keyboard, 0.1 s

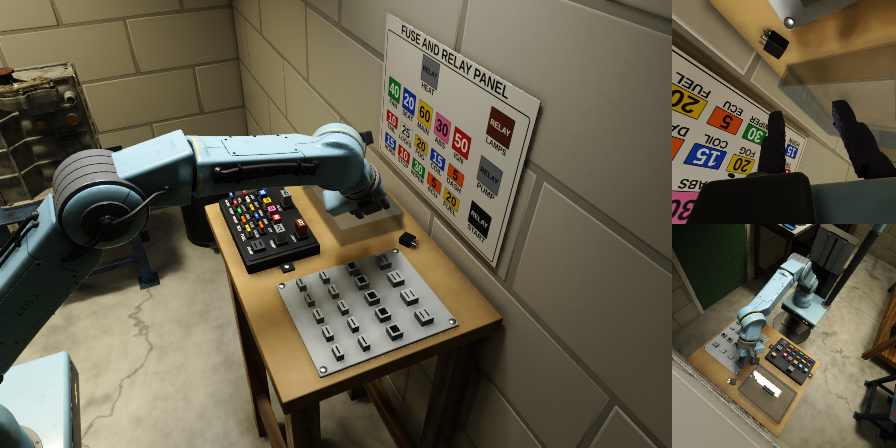R 83 549 737, 43 79 44, -88 46 4, 41. Base. Camera 1509, 0 63 78, 100 0 0

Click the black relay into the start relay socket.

> d18 f7 s2 i5 e6 j4
